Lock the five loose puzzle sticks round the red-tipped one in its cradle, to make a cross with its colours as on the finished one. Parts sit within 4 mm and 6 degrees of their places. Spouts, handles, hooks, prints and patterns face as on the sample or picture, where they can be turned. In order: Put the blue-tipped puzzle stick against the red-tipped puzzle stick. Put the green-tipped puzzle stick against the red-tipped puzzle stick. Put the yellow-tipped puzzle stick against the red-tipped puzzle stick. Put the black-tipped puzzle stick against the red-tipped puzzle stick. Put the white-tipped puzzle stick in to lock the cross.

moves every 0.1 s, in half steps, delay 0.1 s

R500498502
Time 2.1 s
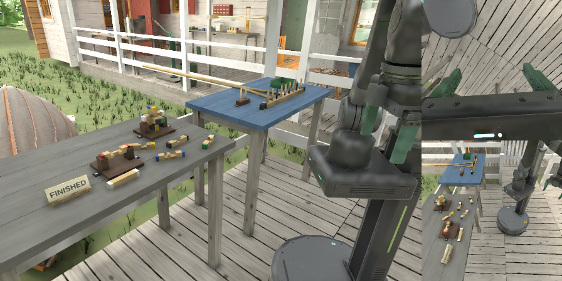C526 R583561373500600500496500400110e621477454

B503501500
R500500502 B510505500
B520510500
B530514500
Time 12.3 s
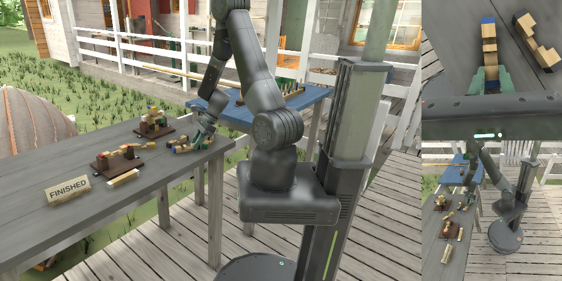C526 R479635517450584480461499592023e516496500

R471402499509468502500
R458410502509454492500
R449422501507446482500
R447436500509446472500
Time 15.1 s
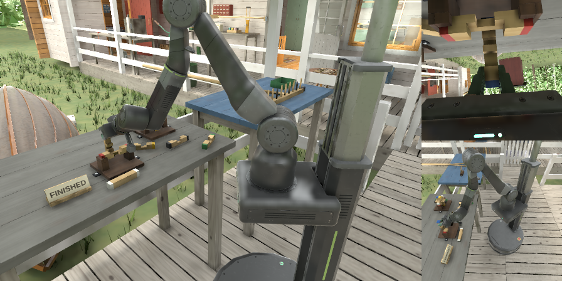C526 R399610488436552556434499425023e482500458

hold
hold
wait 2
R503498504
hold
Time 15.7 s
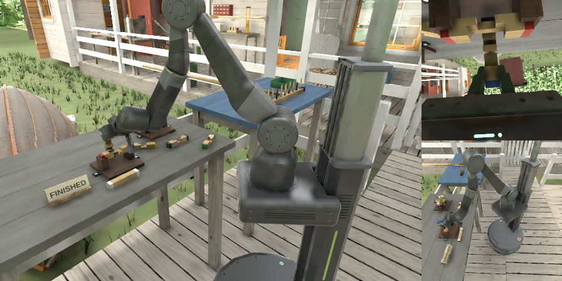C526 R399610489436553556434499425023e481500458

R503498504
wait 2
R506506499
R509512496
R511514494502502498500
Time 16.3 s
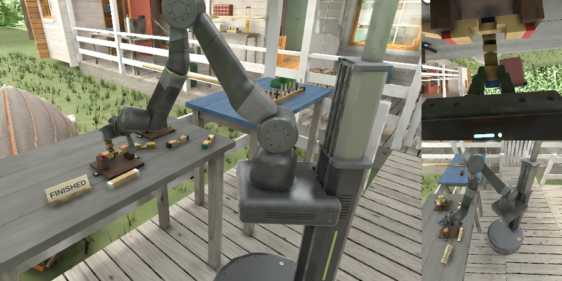C526 R400611488436553556434499425023e481500458

R511514494
R511508494
R511502494
R513500492
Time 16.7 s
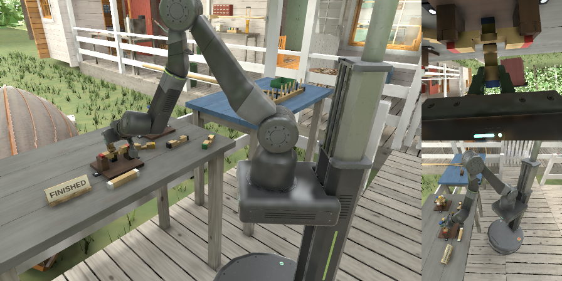C526 R401613487437553557433501426023e480501457

R513500492
R513500493
R511500494
R507500497
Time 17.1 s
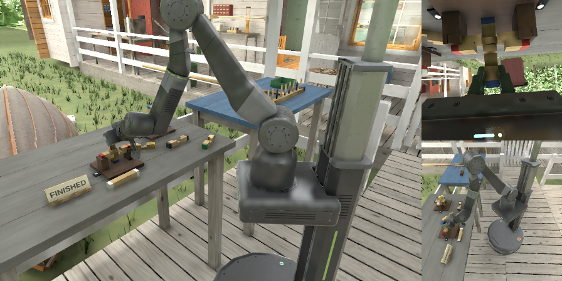C526 R404613485437553557433501426023e480500456

hold
hold
R502500502500500500517
hold
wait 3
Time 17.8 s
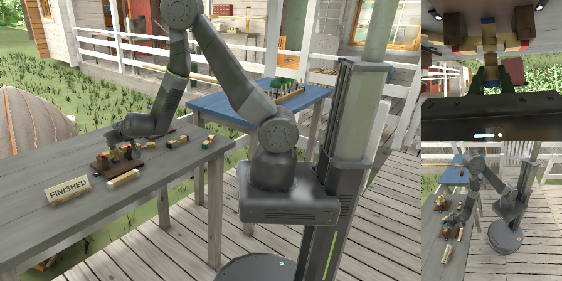C526 R404613484437552557433501426023e480500456

hold
R502498502
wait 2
R515490491
R525480481500500500522
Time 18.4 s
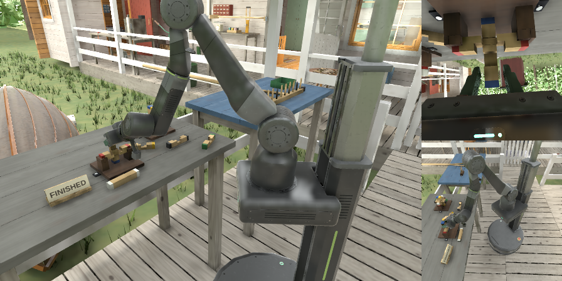C526 R404613484437552557433501426040e480500456

R535472479501498496500
R544472484504498489500
R561478501513498471500
R579490520520498454500
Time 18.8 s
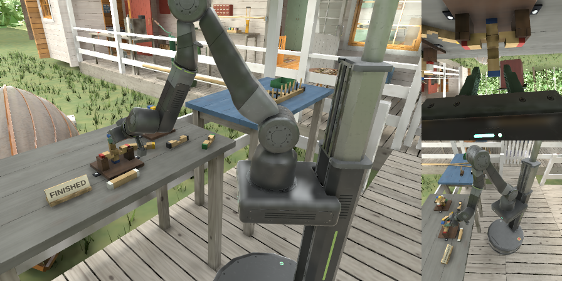C526 R411608480439554558434505425052e487495452

R592502536518496444500
R598510547511496439500
R603514552503498440500
R606516555495498442500
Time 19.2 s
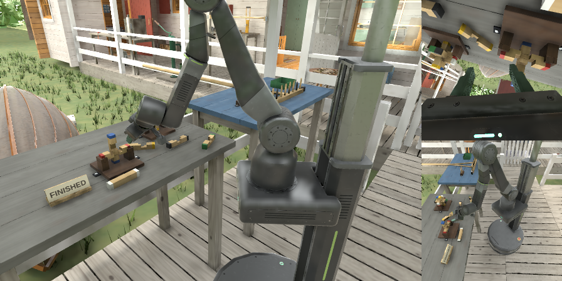C526 R430608487461567564445539426062e496489449

R604518556488498445500
R604520556483498450500
R602520556476500460500
R600522557471502465500
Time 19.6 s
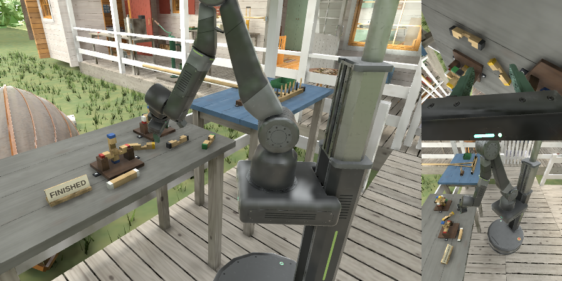C526 R452612498490581557466551421062e502486452

R598522555466502472500
R596522555464504480500
R593522554463506489500
R591524552462506495500
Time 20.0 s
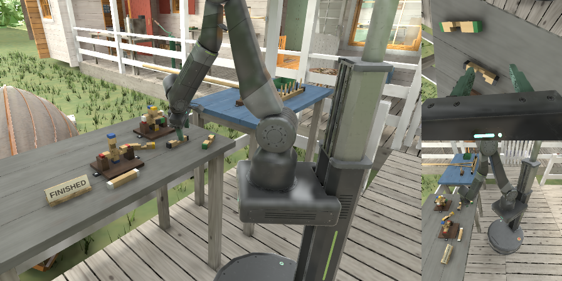C526 R474617510509593535475537410062e507484461

R587530551462506505500
R578534546464508515500
R560536536475506517500
R537536524486502515500
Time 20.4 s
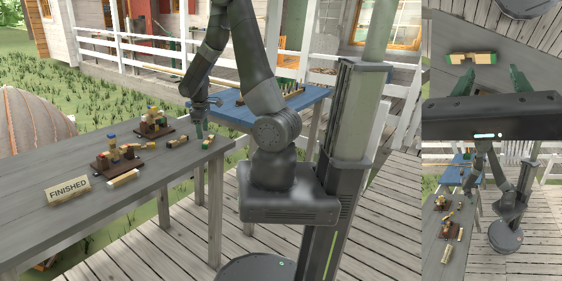C526 R492623521507600507470509405062e513486476

R518522511493500507500
hold
hold
hold
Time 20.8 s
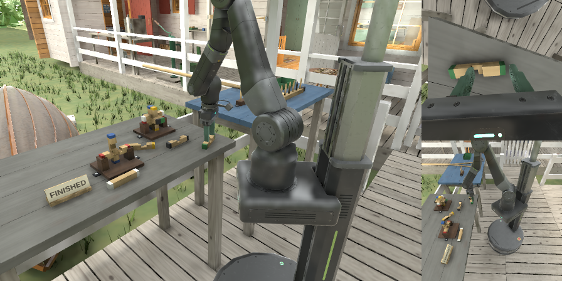C526 R497628524500600500469499405062e514488483

hold
R502500500
R502502498
hold
hold
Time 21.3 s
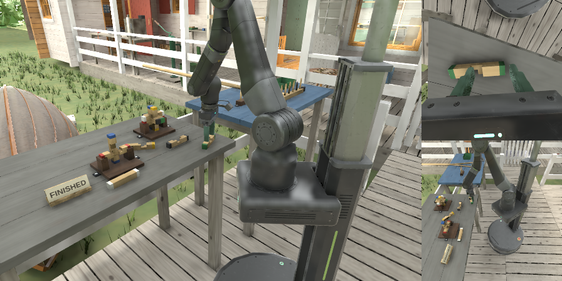C526 R497628523500600500469500405062e513488483

hold
R500506500
R498514498
R498524498500502500500
R500530500
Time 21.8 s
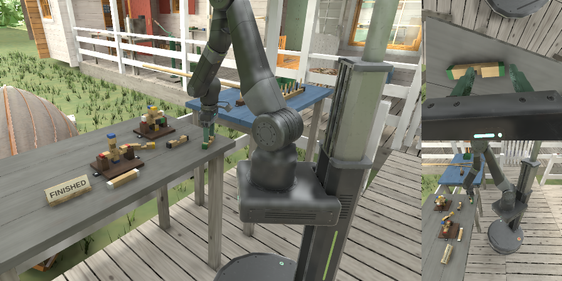C526 R496630523500600500469500405062e512489484

R502528500
R502522500
R502512502
hold
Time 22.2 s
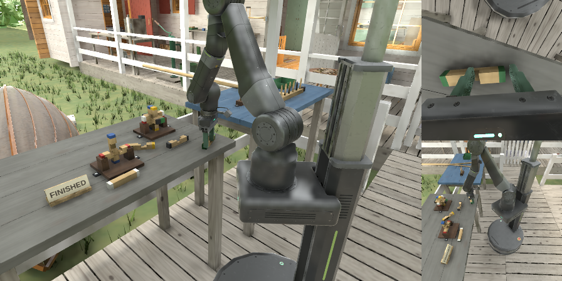C526 R496636523500600500468500405062e508492488

hold
R502498500500500500460
R502500500500500500460
R502500500500500500460
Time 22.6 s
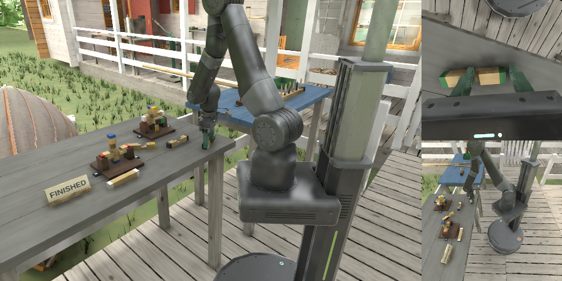C526 R496636523500600500468500405061e508493488

R502500500500500500460
R502500500500500500490
R502500502500500500490
R502500502500500500490
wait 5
R491476494500492500500
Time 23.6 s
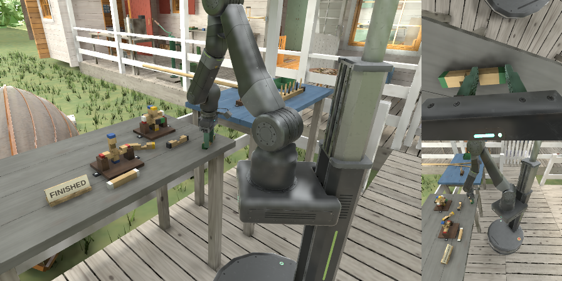C526 R496636523500600500468500405046e508493488

R475452486500482500500
R448446471500468500500
R423450459500456500500
R408458452498450500500
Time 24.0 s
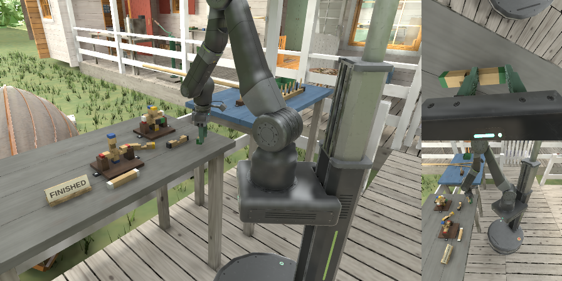C526 R488627518501600500486500401046e510488480

R403466451498450502500
R400470454498452502500
R398472454500454502500
R398474454500456500500
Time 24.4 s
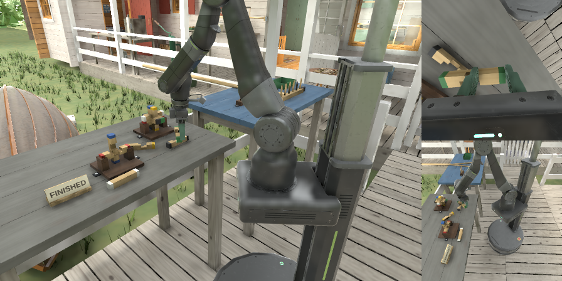C526 R466619507500600500523500403046e506486469

R398476454498458500500
R396480454498458502500
R396482454500460502500
R400486454500462500500
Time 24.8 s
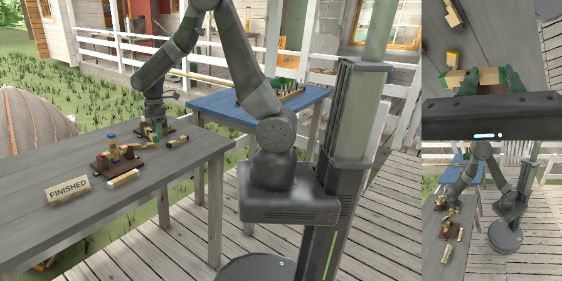C526 R442614496500600500553500415046e499489462

R404490455498464500500
R423502459498472502500
R447512467500480502500
R474510482
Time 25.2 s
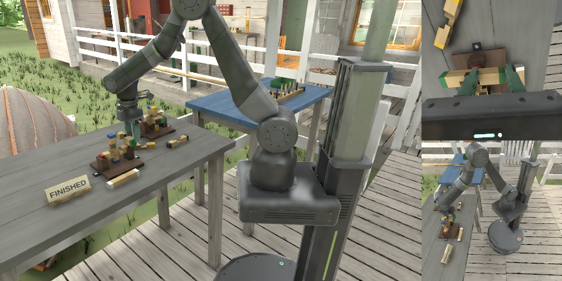C526 R423613486501600500572500431046e489494457

hold
hold
hold
R500500502
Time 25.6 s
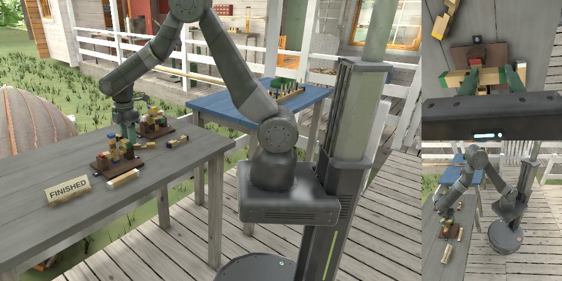C526 R421614485500600500574500433046e486496456

R498500498
R492504491
R489506486
R489508484
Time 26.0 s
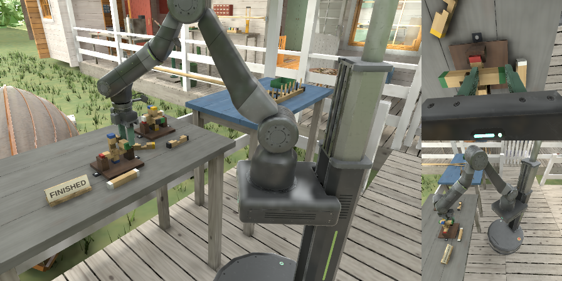C526 R420615483500600501574500432046e485496456

R493508487
R498508490
R501510496
R502512500
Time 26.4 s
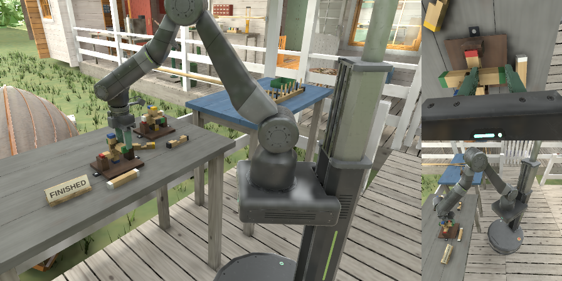C526 R418617480500600501574500433046e483497454

R502514502
R502516502
R503512504
hold
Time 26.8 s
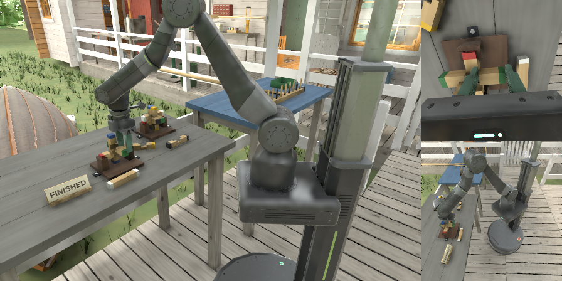C526 R418621480500600500574500433046e482499455

R502500502
hold
hold
R502500502498498500513
hold
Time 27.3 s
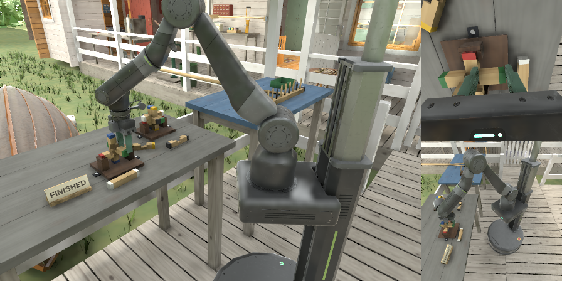C526 R418621481500600501574500433046e482499455

R502500502500500500500
hold
hold
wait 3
R505482505498502500485
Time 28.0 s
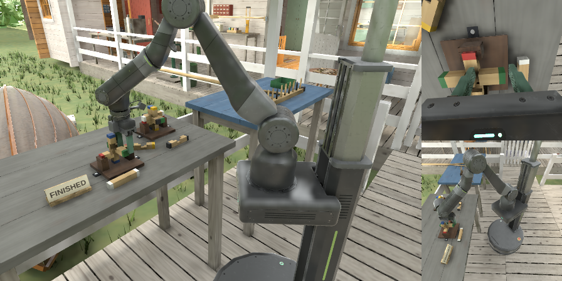C526 R418621481500600500574500433059e481499455

R513464514496504501500
R530462539487512507500
R544474563476520515500
R550494580468528524500
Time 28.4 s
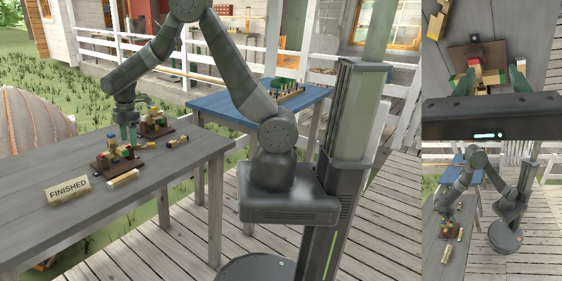C526 R422615486496600493570498428051e486496458

R549510587467534533500
R548522591472540538500
R544528592479544541500
R541538590487548541500
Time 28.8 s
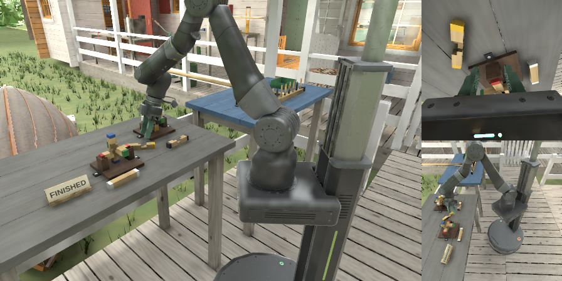C526 R432618505467591476549495413044e496493474

R534544585495548538500
R515546560500538524500
R498542533500522512500
R494526513501510506500
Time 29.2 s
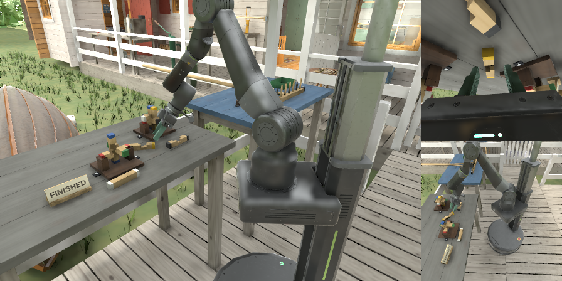C526 R437627521441580487520499402044e500498490

hold
R502498498500500500500
hold
hold
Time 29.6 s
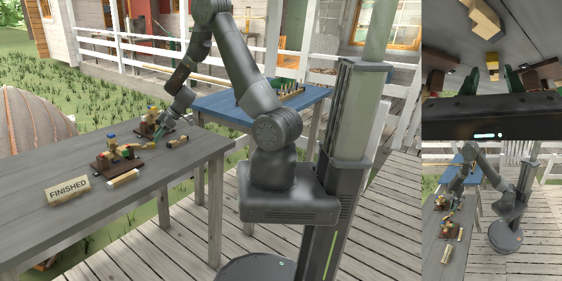C526 R436629522439579489518500402044e499500492

hold
R502500502
R500504500
R495512497
R489520496
R483526495
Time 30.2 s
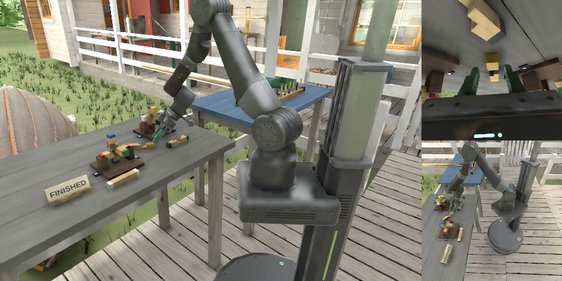C526 R436631522439579489518500402044e498501493

R481528495
R481524497
R487516498
hold
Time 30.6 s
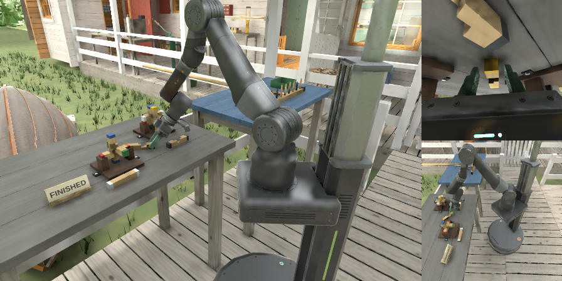C526 R431636521440579489518500402044e493505495

hold
hold
R502500500500500500460
R502500500500500500460
R502500500500500500460
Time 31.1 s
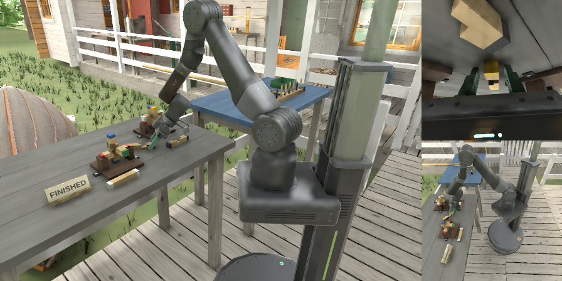C526 R431637520440579489518500402044e492506495

hold
R502498502500500500468
hold
hold
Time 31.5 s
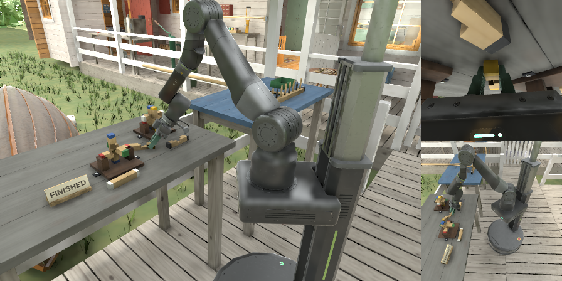C526 R431637520440579489518500402023e492506495

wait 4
R502468498499500504500
R505436495495502507500
R514416485478508504500
R517410472459512499500
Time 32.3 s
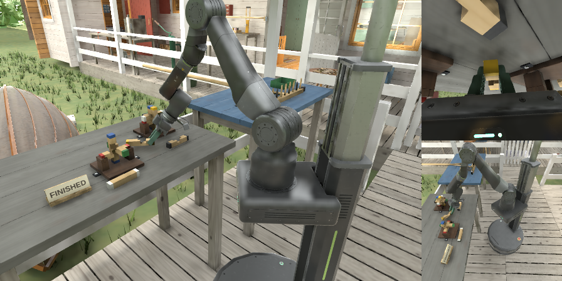C526 R431631520438577488517499401023e496502492

R520422466448516492500
R524438465444516482500
R524452465444516474500
R524460465445514468500
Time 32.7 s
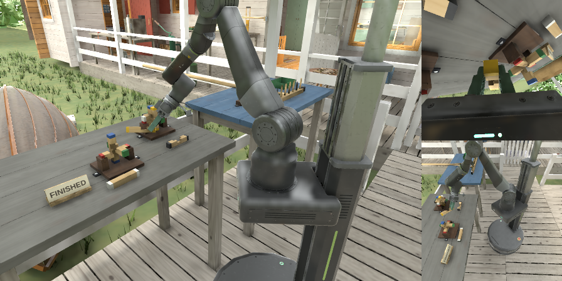C526 R436614513441574468504464407023e505494487

R522466465450512461500
R520470468453510456500
R518474468458510451500
R519478472464510448500
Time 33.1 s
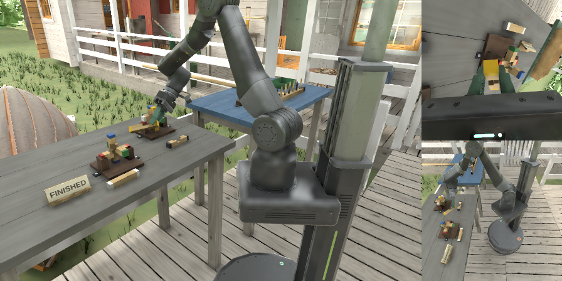C526 R440606506458573445480434428023e504494487

R515482473471508444500
R511484473477506441500
R509490474480506439500
R507496474486506437500
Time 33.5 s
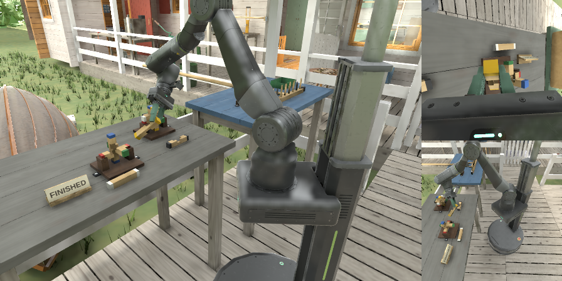C526 R443601500486571431446436445023e498497487

R503502475492506436500
R501508473498506437500
R499520474505506438500
R500532476507504442500
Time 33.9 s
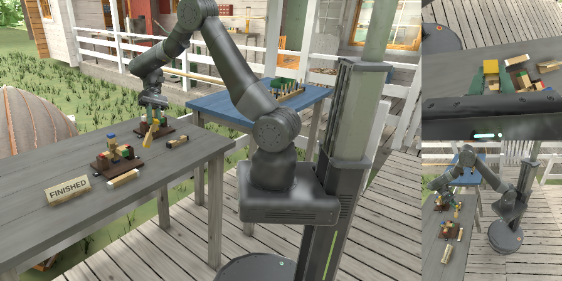C526 R444602494517567427419467451023e488504486

R499544484506504456500
R500548490505506475500
R503532495502504489500
hold
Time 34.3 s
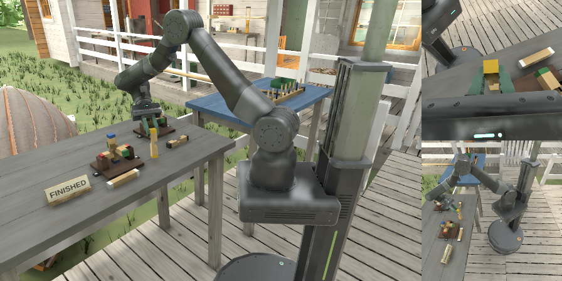C526 R443611490536561430412499453023e477513485

R502500500500500500500
hold
hold
R502504502
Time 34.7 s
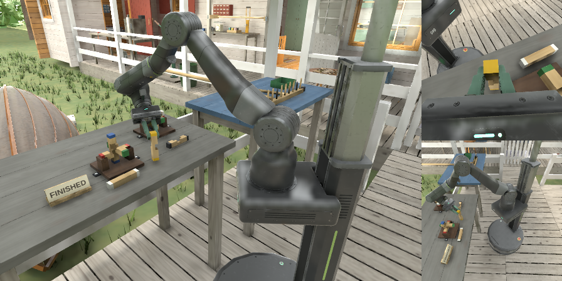C526 R444612490537561430411500454023e476515485

R502512502
R502516500
R502514500
R502508500
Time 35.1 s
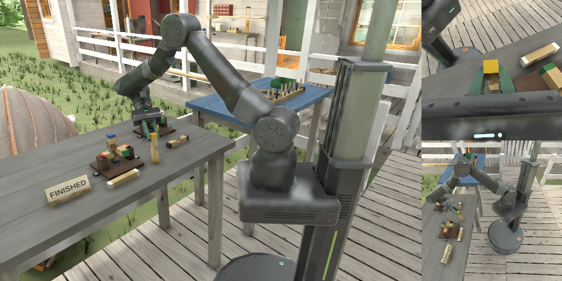C526 R444614490537561430411500454023e475516486

R502502500502500500521
hold
hold
hold
